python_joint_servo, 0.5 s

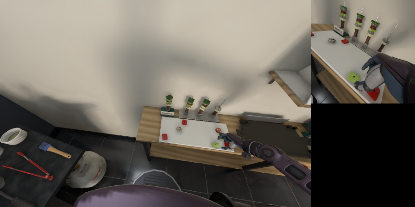R joints -25 74 -9 103 98 -24 -15, 360 -325 54, -6 34 -94, 97 22 2, 23, tips 13 15 104, 13 64 105, 6 36 63, -8 34 55, -18 33 50. Torso joints 775. Base. Head 8 52. Camera 124 7 649, 61 9 -79, 14 -99 0
arm.servo_j([-0.430, 1.293, -0.165, 1.802, 1.708, -0.414, -0.257])
arm.gripper.move(0.023)
arm.move_thumb(0.013, 0.015, 0.104)
arm.move_index(0.013, 0.064, 0.105)
arm.move_middle(0.006, 0.036, 0.063)
arm.move_ring(-0.008, 0.034, 0.055)
arm.move_little(-0.018, 0.033, 0.050)
torso.move(0.775)
base.move(0.000, 0.000, 0.000)
head.move(0.140, 0.906)

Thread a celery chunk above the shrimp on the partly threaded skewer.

arm.servo_j([-0.349, 1.208, -0.263, 1.772, 1.593, -0.405, -0.212])
arm.gripper.move(0.016)
arm.move_thumb(0.013, 0.020, 0.104)
arm.move_index(0.013, 0.060, 0.105)
arm.move_ring(-0.008, 0.034, 0.054)
arm.move_little(-0.018, 0.033, 0.049)
